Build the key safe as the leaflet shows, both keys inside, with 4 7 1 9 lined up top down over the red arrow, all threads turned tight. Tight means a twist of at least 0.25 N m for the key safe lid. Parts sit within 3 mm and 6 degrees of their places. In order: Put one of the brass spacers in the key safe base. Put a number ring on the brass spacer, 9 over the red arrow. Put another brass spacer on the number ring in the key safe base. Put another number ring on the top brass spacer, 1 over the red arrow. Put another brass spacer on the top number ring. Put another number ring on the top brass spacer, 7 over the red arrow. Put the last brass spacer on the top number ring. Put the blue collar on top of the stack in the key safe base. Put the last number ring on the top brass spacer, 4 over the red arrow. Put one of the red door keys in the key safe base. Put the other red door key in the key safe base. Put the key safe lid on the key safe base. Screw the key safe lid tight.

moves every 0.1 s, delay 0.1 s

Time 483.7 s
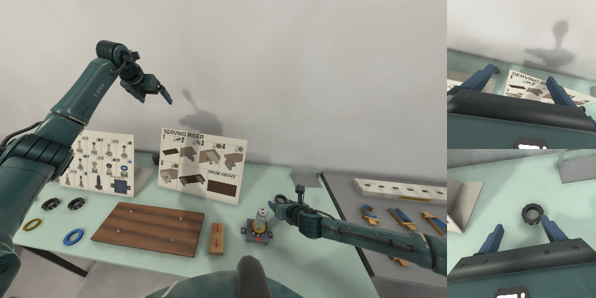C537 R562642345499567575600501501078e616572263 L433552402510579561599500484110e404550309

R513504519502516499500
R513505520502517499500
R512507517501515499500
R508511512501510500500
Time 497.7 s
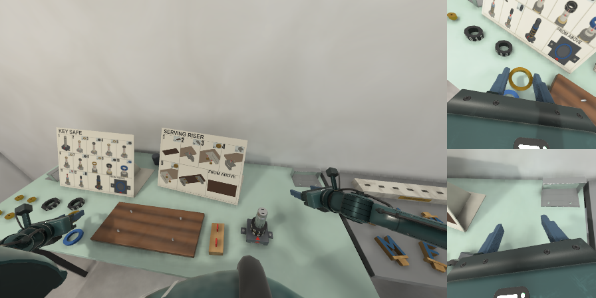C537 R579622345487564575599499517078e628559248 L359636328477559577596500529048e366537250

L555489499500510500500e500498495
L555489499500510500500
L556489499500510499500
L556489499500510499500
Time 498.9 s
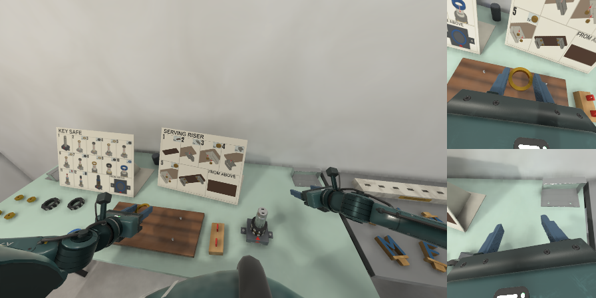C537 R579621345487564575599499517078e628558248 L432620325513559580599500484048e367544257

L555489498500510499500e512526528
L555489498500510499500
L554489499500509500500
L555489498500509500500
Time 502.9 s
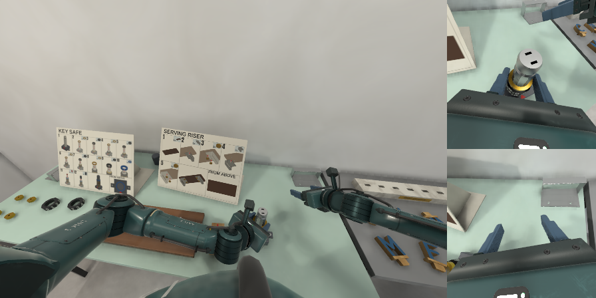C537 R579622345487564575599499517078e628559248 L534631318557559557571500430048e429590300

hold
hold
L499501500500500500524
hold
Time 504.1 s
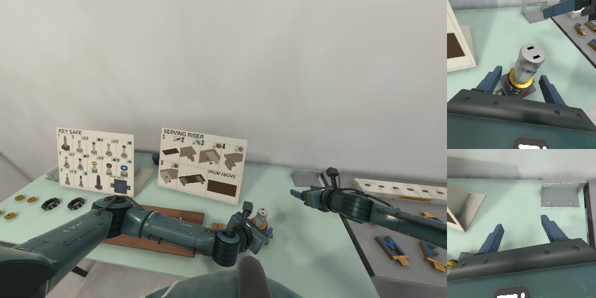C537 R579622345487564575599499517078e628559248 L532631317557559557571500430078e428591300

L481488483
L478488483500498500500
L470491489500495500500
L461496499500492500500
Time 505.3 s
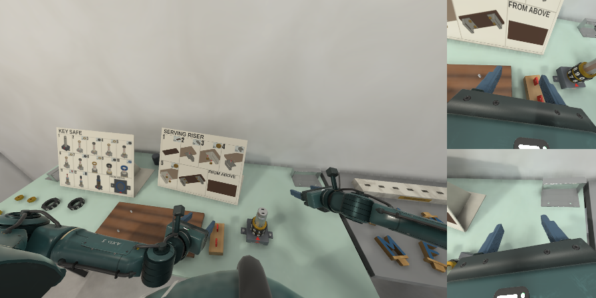C537 R579622345487564575599499517078e628559248 L478629319527559576594499467078e391581284

L445505513500484501500
L445505513500484501500
L445504513500484500500
L445504512500485500500
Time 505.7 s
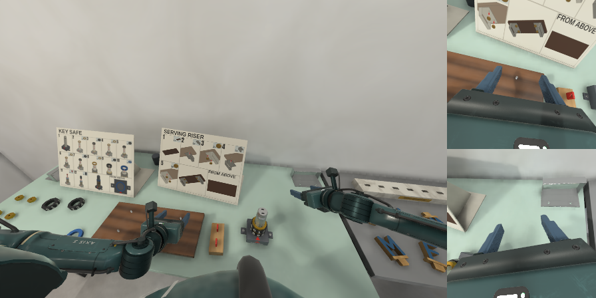C537 R579622345487564575599499517078e628559248 L454631325508559580600499491078e381572276

L445505512500485501500
L445505511500484501500
L444504512500484500500
L445505511500484500500
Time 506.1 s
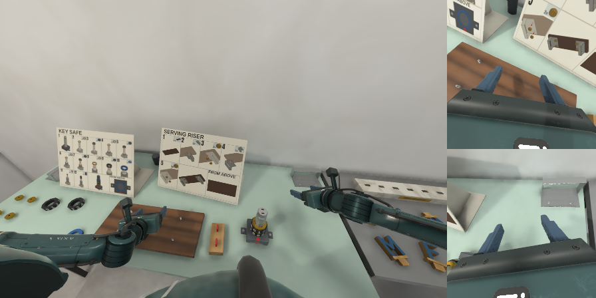C537 R579622345487564575599499517078e628559248 L430633331489559580599499514078e374563269

L445505511500484501500
L445505511500485501500
L446504511500485500500
L446504510500484500500
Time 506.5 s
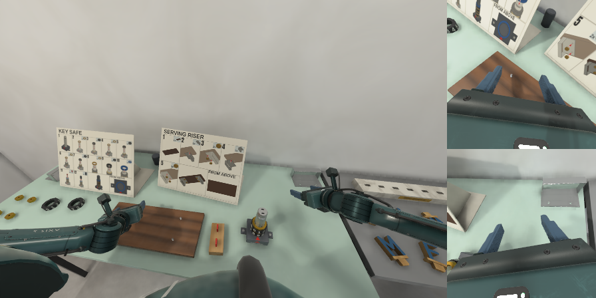C537 R579622345487564575599499517078e628559248 L405635336470559575593500537078e371557265

L445504510500484500500
L445504511500484500500
L446504510500484500500
L446504510500485500500
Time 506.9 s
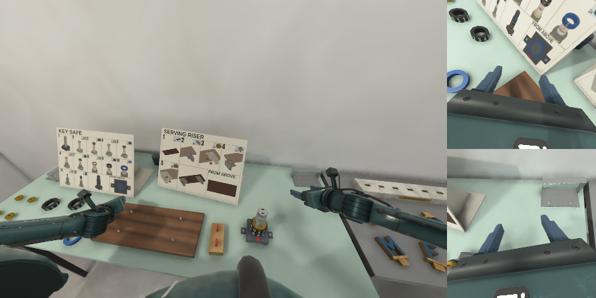C537 R579622345487564575599499517078e628559248 L381637341453559566581499559078e370554264

L447504509499485500500
L446504509499484501500e503502509
L446504510500484501500
L448504510500485500500
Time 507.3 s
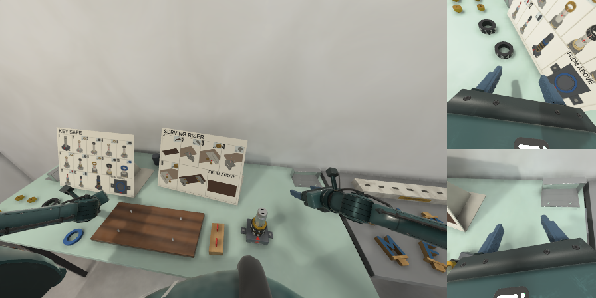C537 R579622345487564575599499517078e628559248 L357639346439559552565500576078e370554266

L448505508500485500500
L449504508500485500500
L459504507500488500500
L473502505500492500500
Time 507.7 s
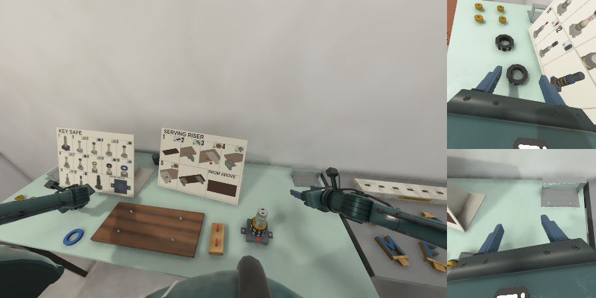C537 R579622345487564575599499517078e628559248 L335641350429560537546499589078e373559271

L485501502500495500500
hold
L499501500
L500500500
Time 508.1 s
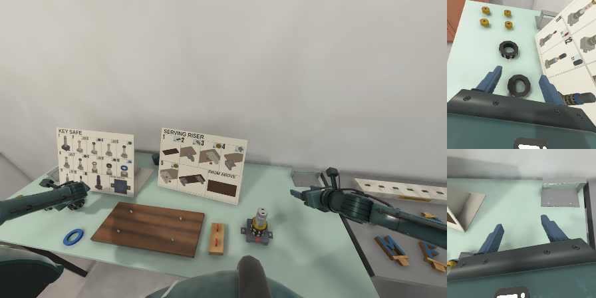C537 R579622345487564575599499517078e628559248 L329642351427560533541499591078e375562274

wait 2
L501506500
L502513501499500501500
L503519501
L503522501
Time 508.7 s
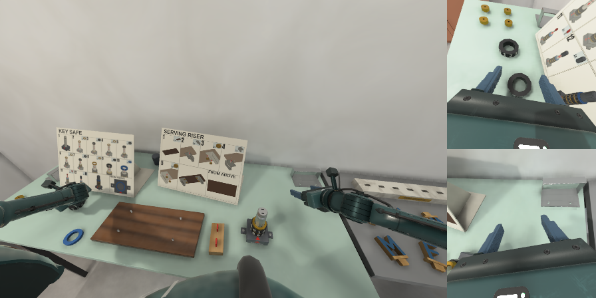C537 R579622345487564575599499517078e628559248 L329644351427559533541500591078e377564275

L502518500
L500510499
L500504500
hold
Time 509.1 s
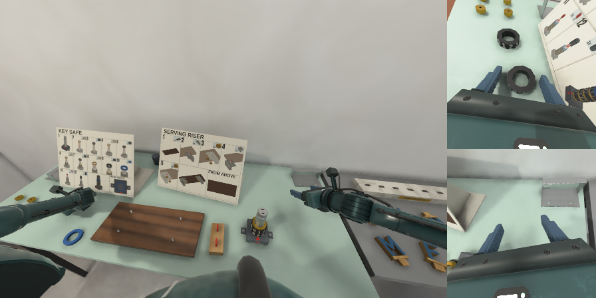C537 R579622345487564575599499517078e628559248 L330651351426559532541501591078e380569278

L500500500
L500500500500500500460
L500500500500500500460
L500500500500500500460
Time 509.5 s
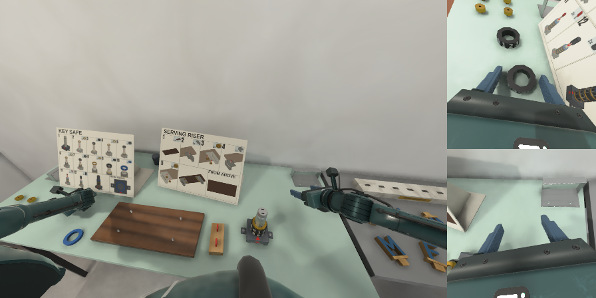C537 R579622345487564575599499517078e628559248 L330652351426559533541500591073e380569278

L500500500500500500460
L500500500500500500460
L500500500500500500490
L500500500500500500490
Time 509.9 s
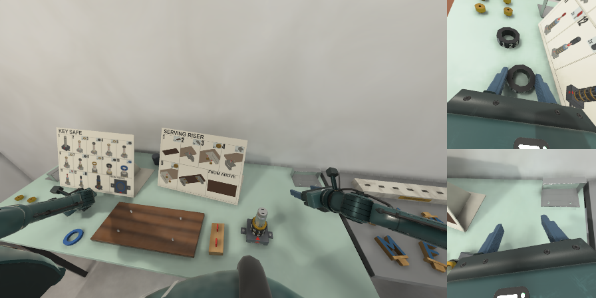C537 R579622345487564575599499517078e628559248 L330652351426559533541500591054e380569278

L500500500500500500490
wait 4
L500495500
L503489500500501500500
L513484499500504500500
L524482497500508500500
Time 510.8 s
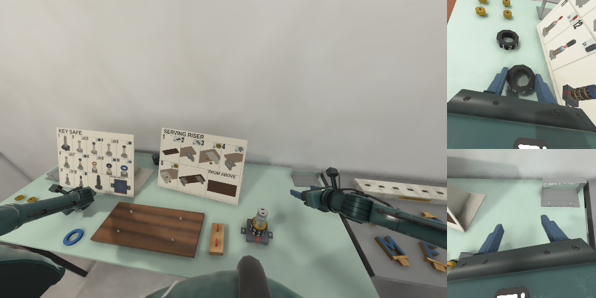C537 R579622345487564575599499517078e628559248 L331649351427559534542500591054e379567277

L537483496499512499500
L547485495499514499500
L552487494499516500500
L554488493499516500500
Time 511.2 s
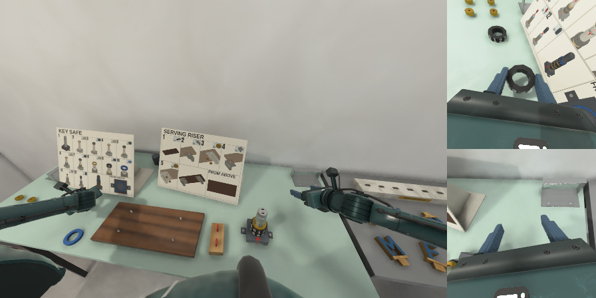C537 R579622345487564575599499517078e628559248 L349641349435560546558501581054e373559270

L554488493499516499500
L555487494499517499500
L554488493499517499500
L554488493499516499500
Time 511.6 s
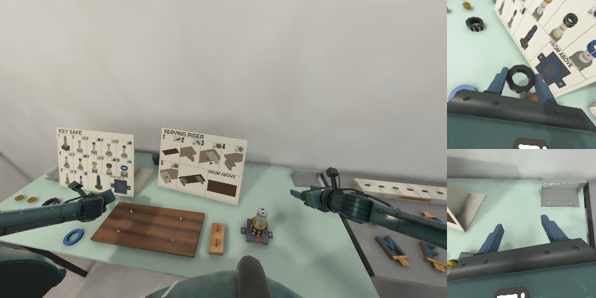C537 R579622345487564575599499517078e628559248 L372636345449561560577501564054e370553265

L554488493499516499500
L554488493499516499500
L554488493499516499500
L555488492499516499500
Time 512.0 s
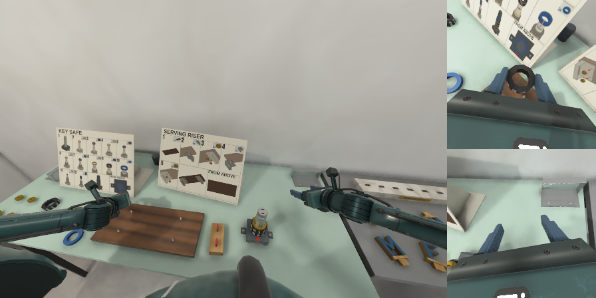C537 R579622345487564575599499517078e628559248 L396630342465563569590501544054e369551263

L554488492499516499500
L554487493500516499500e503503509
L554488497501517498500e505506511
L554490503502517497500
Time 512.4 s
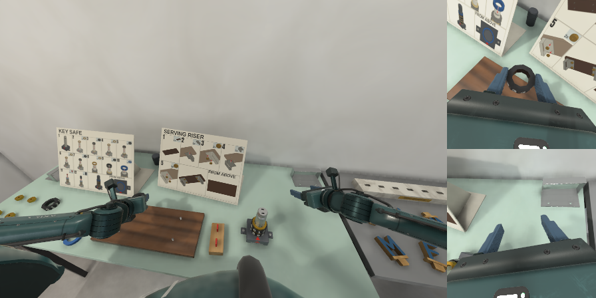C537 R579622345487564575599499517078e628559248 L420624338484563576598500521054e370553266

L552493511503518494500
L552494520505519492500
L552495523507519491500
L553494522507519490500
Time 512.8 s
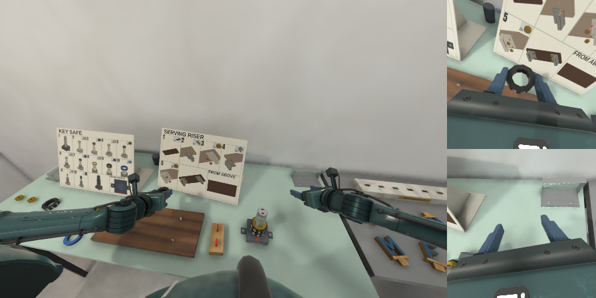C537 R579622345487564575599499517078e628559248 L444621344511559580599491493054e373558271

L554491519507520490500
L554489516507521491500
L555489512507522492500
L556488508507523493500e516510520
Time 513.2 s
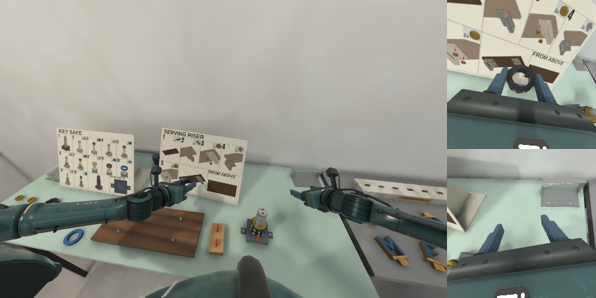C537 R579622345488564575599499517078e628559248 L468617351543547577590480461054e379565278

L556487503507524494500e517508521
L556487498507525494500e518508520
L556487493507526495500
L554488489508527497500
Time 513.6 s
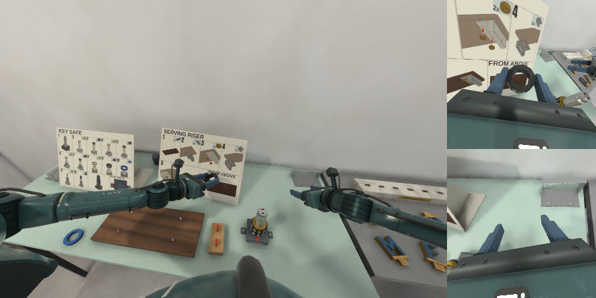C537 R579622345488564575599499517078e628559248 L493612351573534560568479430054e386569287

L552488485508529498500
L550490480507529499500
L544492477507529500500
L540494474507529502500
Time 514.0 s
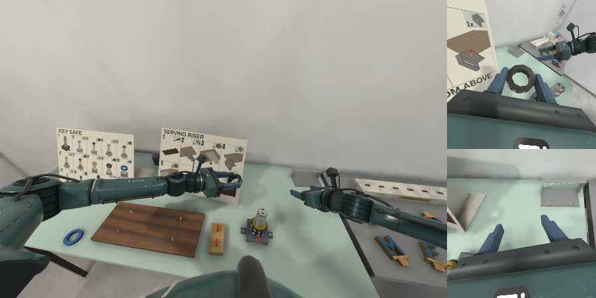C537 R579622345488564575599499517078e628559248 L515607344593527527531488406054e397570298

L535497472507529504500
L531499471507529505500
L525502470506529507500
L518504471506529509500
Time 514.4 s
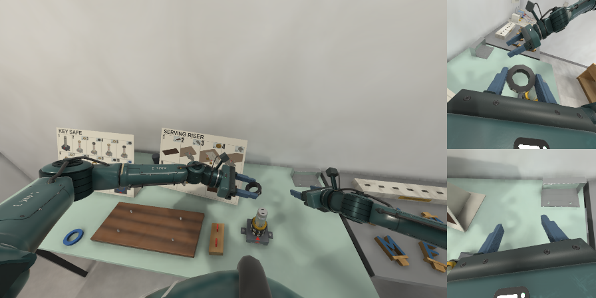C537 R579622345488564575599499517078e628559248 L530606331594532488487499401054e411566308

L513505473506529510500e537480519
L508506476506527511500e536479516
L503507479506526512500e534480512
L500507482506524512500e533482509
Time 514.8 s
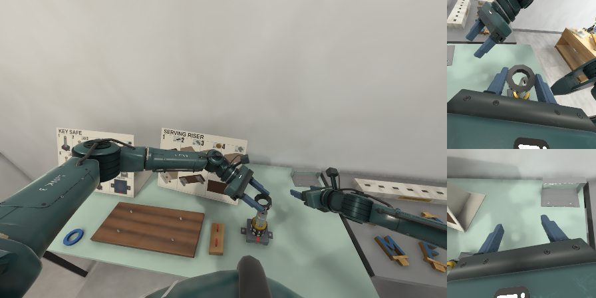C537 R579622345488564575599499517078e628559248 L534608320575548455447502415054e426558316

L499504487505518509500
L498503492503511506500
L498502497501505503500
L500500500
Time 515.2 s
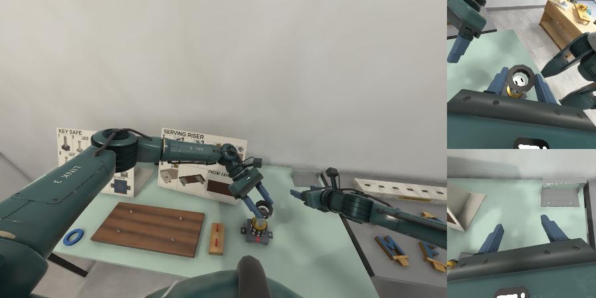C537 R579622345487564575599499517078e628559248 L534610315556560443429499430054e437552319

hold
hold
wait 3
L500503500500501500500
L500506500
